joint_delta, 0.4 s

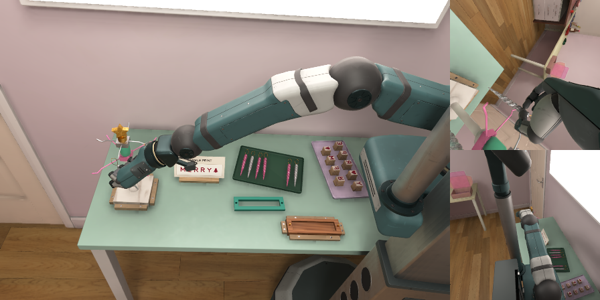R joints -94 67 59 -2 -81, 26 821 219, 54 66 -52, -83 51 -22, 0, tips 18 35 106, 18 57 108, 6 44 68. Torso joints 740. Base. Camera -490 537 872, 69 2 -72, 9 -99 6

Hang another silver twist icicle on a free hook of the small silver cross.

R510517486497499499t499503499i500498499m500500500 B500500500
